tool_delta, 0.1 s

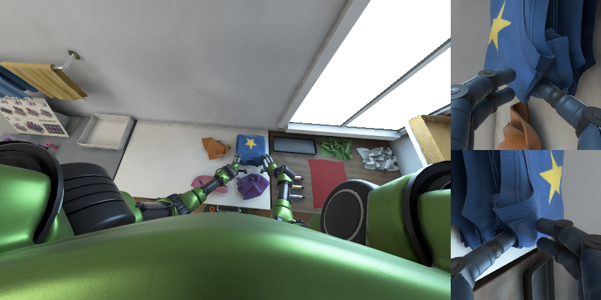R 261 964 363, -28 48 83, 2 -87 50, 21, tips 0 -20 145, 12 18 147, -12 18 147. L 92 963 363, 34 48 81, -2 87 -50, 21, tips 0 19 145, 12 -19 147, -12 -19 146. Base. Head 3 66. Camera 1820, 0 91 41, 100 0 0

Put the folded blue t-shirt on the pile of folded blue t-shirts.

R500496492500500500499t500501500i500500500m500500500 L500504492500500500501t500500500i500500500m500499501 B500500500
